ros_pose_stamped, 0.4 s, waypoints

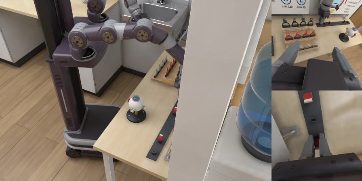R 592 -251 42, -3 -8 -100, -93 36 0, 17. L 383 52 243, 53 -65 -54, -73 -68 11, 94. Base. Camera 455 -1317 1062, -8 73 -68, 99 10 -1
right_pose: {position: {x: 0.5915, y: -0.2505, z: 0.0416}, orientation: {x: 0.566, y: -0.823, z: 0.024, w: 0.037}}
right_gripper: {position: 0.0173}
left_pose: {position: {x: 0.3825, y: 0.0523, z: 0.2434}, orientation: {x: 0.814, y: -0.327, z: 0.420, w: 0.234}}
left_gripper: {position: 0.0940}
base: {forward: 0.0000, left: 0.0000, turn_left: 0.000}

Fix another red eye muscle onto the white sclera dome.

right_pose: {position: {x: 0.5892, y: -0.2514, z: 0.0647}, orientation: {x: 0.548, y: -0.835, z: 0.031, w: 0.035}}
right_gripper: {position: 0.0104}
left_pose: {position: {x: 0.3824, y: 0.0522, z: 0.2435}, orientation: {x: 0.814, y: -0.327, z: 0.420, w: 0.234}}
